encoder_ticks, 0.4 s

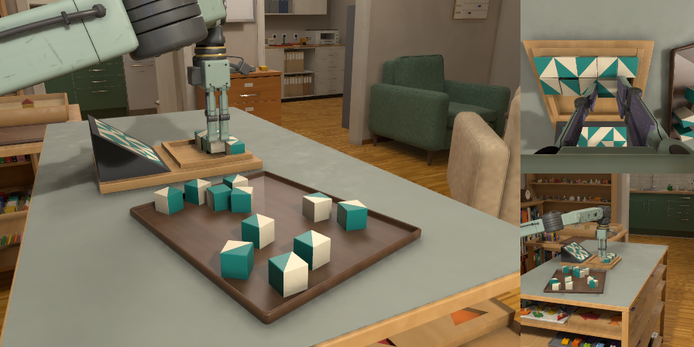R joints 12 106 -90 81 -74 92 69, 734 282 75, 0 0 -100, -1 -100 0, 31. Torso joints 579. Base. Camera 472 -538 272, 38 86 -33, 91 -41 -2
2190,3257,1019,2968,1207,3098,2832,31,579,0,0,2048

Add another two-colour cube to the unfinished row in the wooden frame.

2190,3253,1016,2971,1204,3093,2833,46,579,0,0,2048
